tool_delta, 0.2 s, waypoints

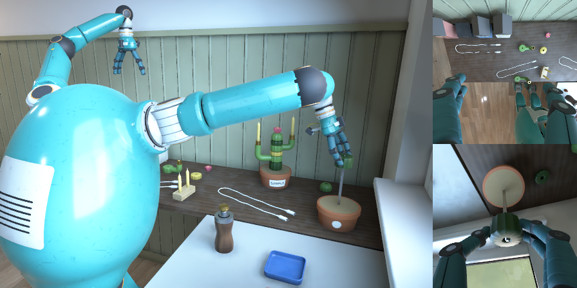R 404 344 933, 36 91 -23, 57 -2 82, 44, tips 0 -30 145, 12 30 146, -12 32 146. L -387 93 1398, 0 100 0, 90 0 -44, 126, tips 0 75 145, 12 -74 147, -12 -74 147. Base. Camera 1319, 0 30 95, 100 1 0

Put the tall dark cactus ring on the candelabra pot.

R511500523500500500485t500528490i500478494m500476493 L500500500 B500500500
